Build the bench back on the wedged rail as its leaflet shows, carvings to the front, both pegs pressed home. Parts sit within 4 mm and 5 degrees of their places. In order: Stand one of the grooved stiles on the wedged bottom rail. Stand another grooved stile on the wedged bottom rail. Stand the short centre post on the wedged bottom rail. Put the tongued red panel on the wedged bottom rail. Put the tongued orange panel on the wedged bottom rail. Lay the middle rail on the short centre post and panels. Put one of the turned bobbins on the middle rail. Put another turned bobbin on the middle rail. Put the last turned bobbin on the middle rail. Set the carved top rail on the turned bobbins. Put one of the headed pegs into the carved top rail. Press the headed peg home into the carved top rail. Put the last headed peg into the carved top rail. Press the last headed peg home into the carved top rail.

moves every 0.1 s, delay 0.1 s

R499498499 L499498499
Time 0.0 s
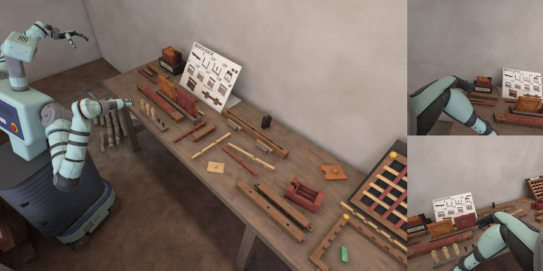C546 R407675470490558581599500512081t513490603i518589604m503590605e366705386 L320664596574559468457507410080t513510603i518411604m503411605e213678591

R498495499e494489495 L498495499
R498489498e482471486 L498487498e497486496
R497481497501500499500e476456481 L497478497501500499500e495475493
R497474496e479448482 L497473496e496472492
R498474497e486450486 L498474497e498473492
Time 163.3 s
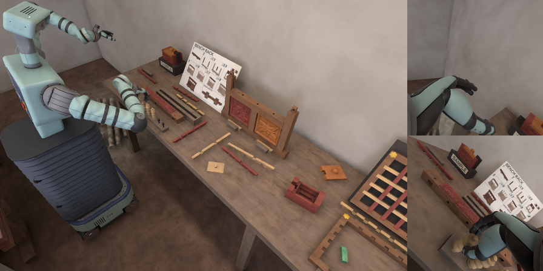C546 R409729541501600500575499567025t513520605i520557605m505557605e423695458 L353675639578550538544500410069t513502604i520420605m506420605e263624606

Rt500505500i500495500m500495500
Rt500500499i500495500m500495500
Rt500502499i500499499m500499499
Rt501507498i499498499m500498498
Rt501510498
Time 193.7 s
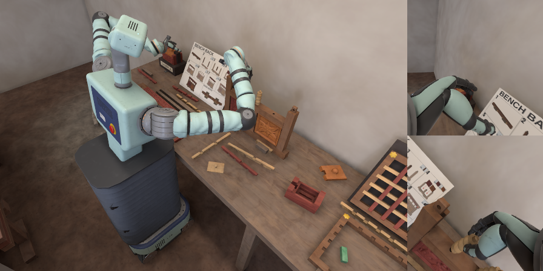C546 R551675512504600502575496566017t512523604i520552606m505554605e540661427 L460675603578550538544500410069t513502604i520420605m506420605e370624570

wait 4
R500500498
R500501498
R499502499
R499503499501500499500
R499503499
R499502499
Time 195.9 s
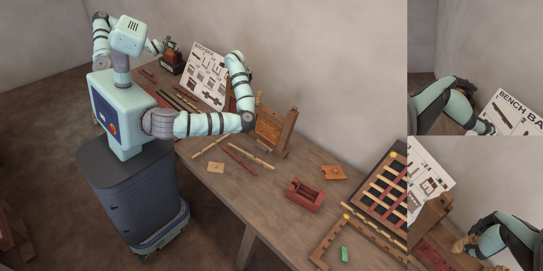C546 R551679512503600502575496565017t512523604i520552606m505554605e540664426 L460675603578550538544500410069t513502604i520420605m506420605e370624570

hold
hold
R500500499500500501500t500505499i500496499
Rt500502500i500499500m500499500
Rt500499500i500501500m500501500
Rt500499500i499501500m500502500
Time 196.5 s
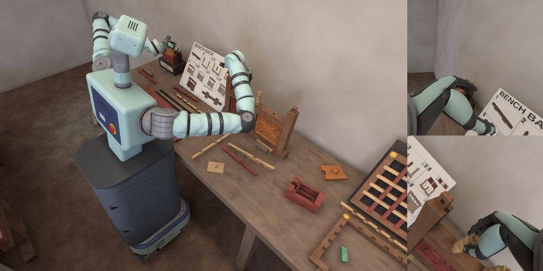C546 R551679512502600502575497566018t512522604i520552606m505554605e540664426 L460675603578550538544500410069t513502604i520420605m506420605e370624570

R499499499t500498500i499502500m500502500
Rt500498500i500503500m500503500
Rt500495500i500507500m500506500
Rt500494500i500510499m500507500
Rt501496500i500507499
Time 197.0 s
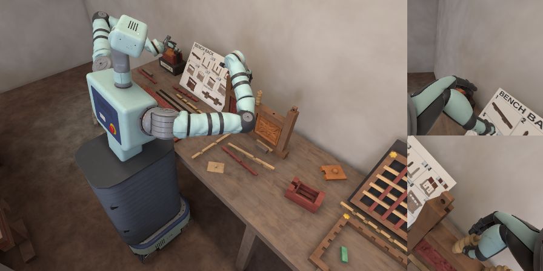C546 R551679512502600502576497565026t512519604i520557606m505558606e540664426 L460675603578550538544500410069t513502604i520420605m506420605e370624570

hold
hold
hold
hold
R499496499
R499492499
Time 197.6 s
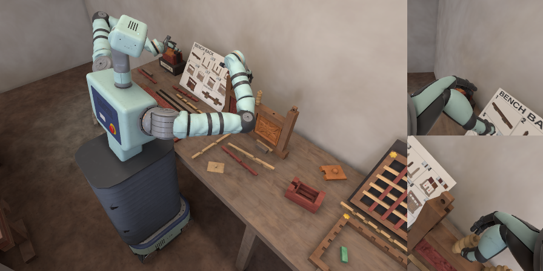C546 R551679512502600502575497566036t513515604i520564605m505563606e540664426 L460675603578550538544500410069t513502604i520420605m506420605e370624570

R499486498
R499481498t500498500i500502500m500502500
R499478498500500499500t500497500i500503500m500503500
R497478498
R490483499t500498500
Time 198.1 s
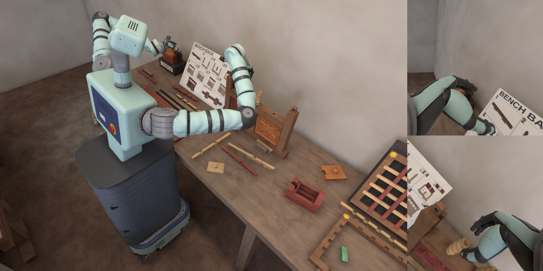C546 R551671512503600502575496566040t513514604i520566605m505565606e540659427 L460675603578550538544500410069t513502604i520420605m506420605e370624570

R482489500
R470497501
R460504502500500501500
R455508503499499502500e498497512
R453510504e497497516
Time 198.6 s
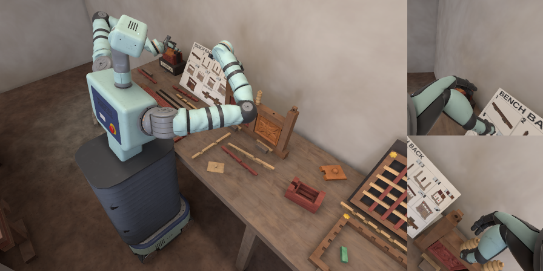C546 R536669512503600502575496566042t513512604i520566605m505566606e540654429 L460675603578550538544500410069t513502604i520420605m506420605e370624570

R453510504e496494518
R453510503499500501500e495491519
R453510502e493490522
R453509503499499502500
R455509503
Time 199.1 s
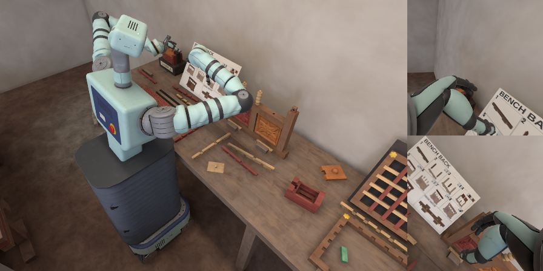C546 R510676514502600501575498566042t513512604i520566605m505566606e537649439 L460675603578550538544500410069t513502604i520420605m506420605e370624570

R460509502
R470506501
R482502500
R492500499
hold
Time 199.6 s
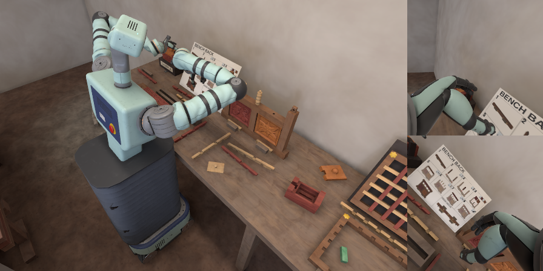C546 R493680516501600500575499566042t513512604i520566605m505566606e531643450 L459675603578550538544500410069t513502604i520420605m506420605e370624570

hold
R500499498500500501500
hold
B495504500
B487511500
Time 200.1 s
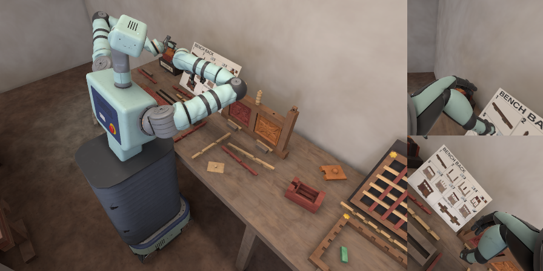C546 R493680515500600500575500567042t513512604i520566605m505566606e531643450 L460675603578550538544500410069t513502604i520420605m506420605e370624570

B479518499
B470525499
L494498500 B463532500
B458536500
B454539499
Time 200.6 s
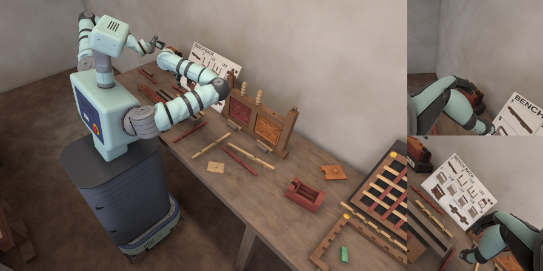C546 R472680514500600500575500567042t513512604i520566605m505566606e514642450 L439675602578550538544500410069t513502604i520420605m506420605e352624570

R500499500 B452541499
B452541499
B454540499
B457537499
B462532499
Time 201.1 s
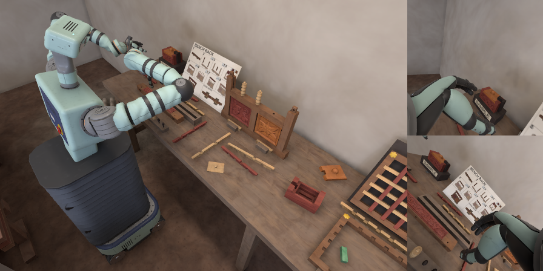C546 R438680514500600500575500566042t513512604i520566605m505566606e480643449 L405675601578550538544500410069t513502604i520420605m506420605e319624569

B468527500
B475521500
B484513500
B494506500
hold
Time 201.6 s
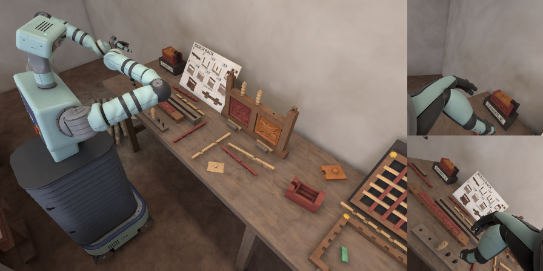C546 R419679513500600500575500566042t513512604i520566605m505566606e459643448 L387675601578550538544500410069t513502604i520420605m506420605e299624569

hold
hold
hold
hold
hold
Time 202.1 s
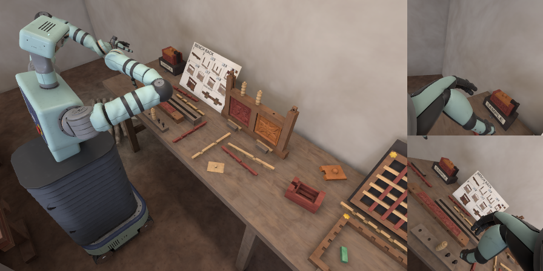C546 R420680514500600500575500566042t513512604i520566605m505566606e458643448 L387675601578550538544500410069t513502604i520420605m506420605e298624569

hold
hold
hold
R500504499
R502512501
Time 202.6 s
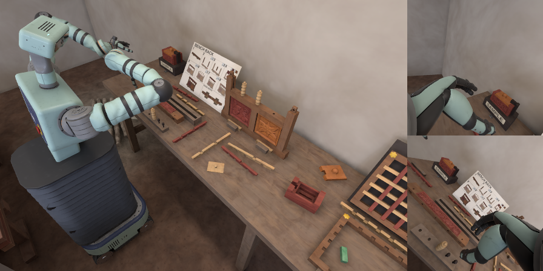C546 R421680514500600500575500566042t513512604i520566605m505566606e458643448 L388675601578550538544500410069t513502604i520420605m506420605e298624569

R505523503
R508533504
R509538505e502542498
R509539506e500544497
R509538505e498540496
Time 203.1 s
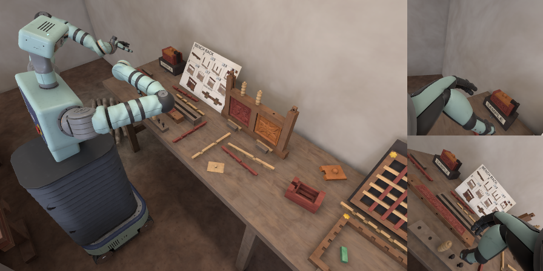C546 R424697517499600500575501566042t513512604i520566605m505566606e459657448 L388675601578550538544500410069t513502604i520420605m506420605e298624569

R508536504
R505526503
R503515501
R502506500
R500501499
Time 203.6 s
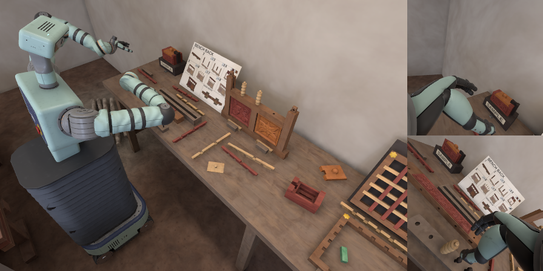C546 R427712519500600500575500566042t513512604i520566605m505566606e458672446 L388675601578550538544500410069t513502604i520420605m506420605e298624569

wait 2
R500498499
hold
R500499499
R500502499
R500506499t500502500i500498500m500499500
R499514500500500499500t500505500m500497499
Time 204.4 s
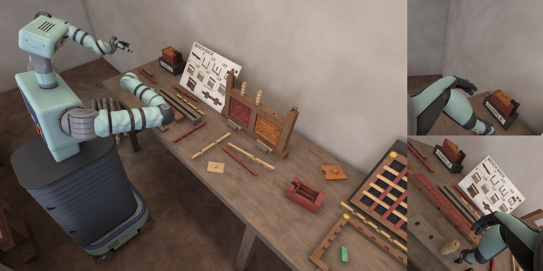C546 R428713519500600500575500566042t513512604i520566605m505566606e458673446 L388675601578550538544500410069t513502604i520420605m506420605e298624569

R499520501t500502500m500499500
R499522501
R500521500t500499500
R500518499
R499513499
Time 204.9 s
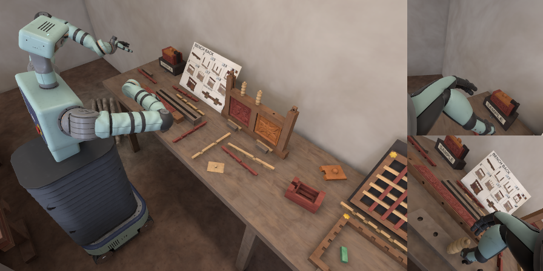C546 R428724520501600500575500566038t513515605i520565605m505565606e456680446 L388675601578550538544500410069t513502604i520420605m506420605e298624569

R499507499
R500503499
hold
hold
hold
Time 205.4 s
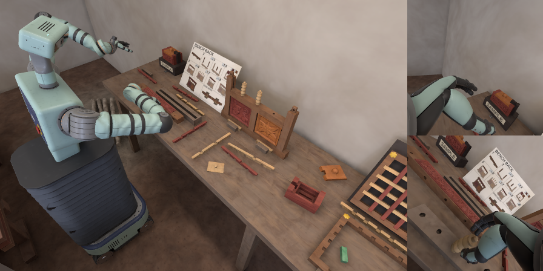C546 R428729521501600500575500566038t513514605i520565605m505565606e455683445 L388675601578550538544500410069t513502604i520420605m506420605e298624569

Rt500505500i500495500m500494500
hold
Rt500505500i500495500m500494500
Rt500504500i500495500m500494500
Rt500504500i500495500m500494500
Rt500504500i500495500m500494500
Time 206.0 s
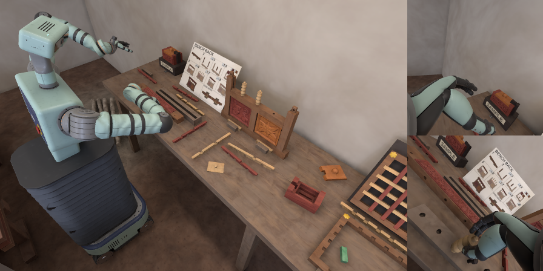C546 R428729521501600500575500566025t513520605i520558605m505557606e455683445 L388675601578550538544500410069t513502604i520420605m506420605e298624569

Rt500505500i500495500m500494500
Rt499500500i500495500m500499499
Rt500502500i500499500m500498499
Rt500507498i500499499m500496498
Rt501509498i500499499
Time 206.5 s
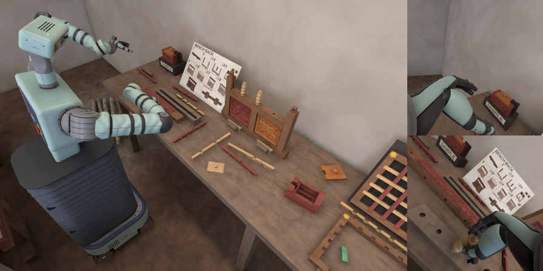C546 R428729521501600500575500566020t513521605i520553606m505553606e455683445 L388675601578550538544500410069t513502604i520420605m506420605e298624569

Rt501507498m500497499
hold
R499498498i499497499
R499495498
R500491499
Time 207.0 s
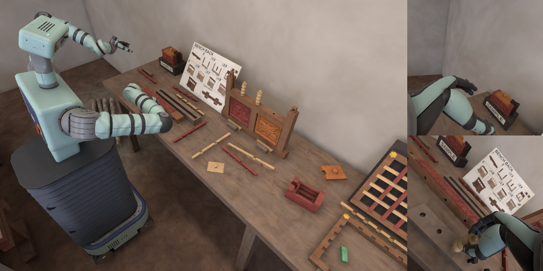C546 R427728520501600500575500566018t513522604i520554605m505553606e455683445 L388675601578550538544500410069t513502604i520420605m506420605e298624569

R500485499t500506499
R500477499m500496499
R500471499
R499467499
R499470498t500507499
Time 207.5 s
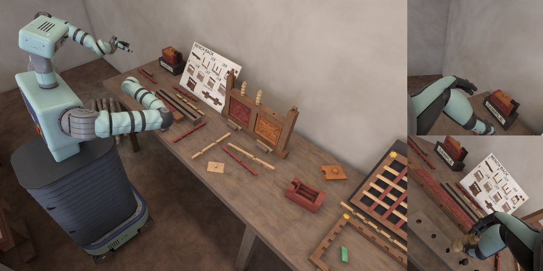C546 R427717521501600500575500566018t513522605i520553605m505552606e457678446 L388675601578550538544500410069t513502604i520420605m506420605e298624569

R500479498
R500488499t500507498
hold
hold
hold
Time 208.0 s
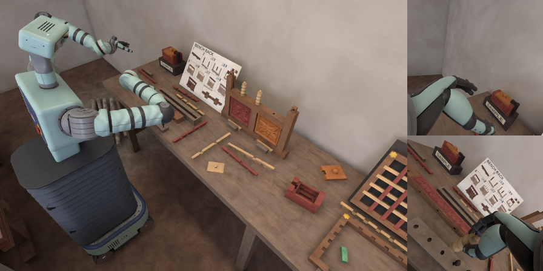C546 R427710521501600500575500566018t513522604i520553605m505552606e458671448 L388675601578550538544500410069t513502604i520420605m506420605e298624569

R506496496t500508498
R514492494500501500500
R525487490500503500500
R535482486500504500500
R542480484500504499500
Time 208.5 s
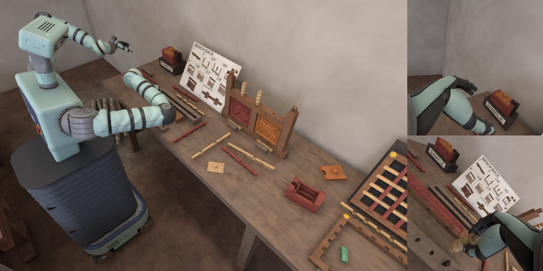C546 R436706518500600500577500564018t513522604i520554605m505552606e460669443 L388675601578550538544500410069t513502604i520420605m506420605e298624569

R544479484500505499500
R544478484500505500500
R544478484500505500500
R544478484500505499500e504494479
R544478484499505499500
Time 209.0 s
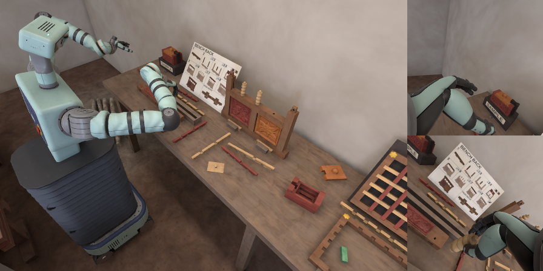C546 R461695510501600500582500557018t513522604i520554605m505552606e466663428 L388675601578550538544500410069t513502604i520420605m506420605e298624569

R544479484499505499500
R544479484500504499500
R543479484500504499500
R543478484500505499500
R544478484500505499500
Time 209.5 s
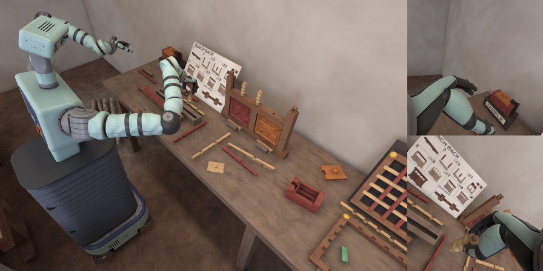C546 R486684502501600498587500549018t513522604i520554605m505552606e467658418 L388675601578550538544500410069t513502604i520420605m506420605e298624569

R544479484500505499500
R543478485500505499500
R543478485500505499500
R541479485500505499500
R537481486499504499500
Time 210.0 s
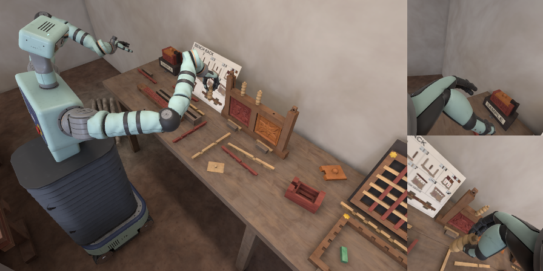C546 R511672494501600498591500541018t513522604i520554605m505552606e467653417 L388675601578550538544500410069t513502604i520420605m506420605e298624569

R527486490499503499500
R516490494500502498500
R507494497
hold
hold
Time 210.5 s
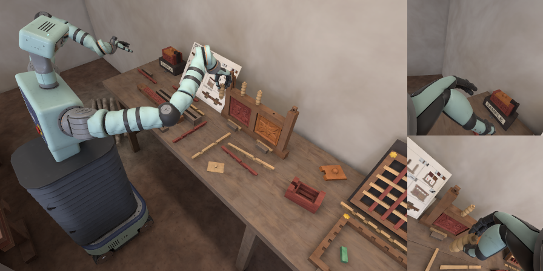C546 R523667490502600497593499537018t513522604i520554605m505552606e467650421 L388675601578550538544500410069t513502604i520420605m506420605e298624569

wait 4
R498499500
hold
hold
R499498499
hold
B502498500
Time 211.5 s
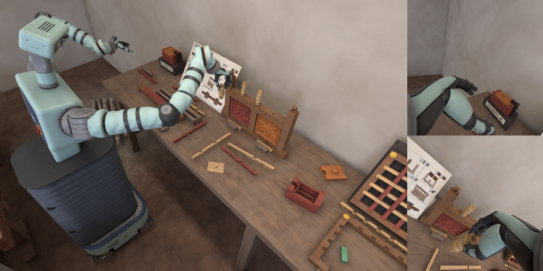C546 R522667491502600497593499537018t513522604i520554605m505552606e467650421 L388675601578550538544500410069t513502604i520420605m506420605e298624569

B506490500
B513480500
Rt499507499m500495498 B520470501
B525462501
B530455500
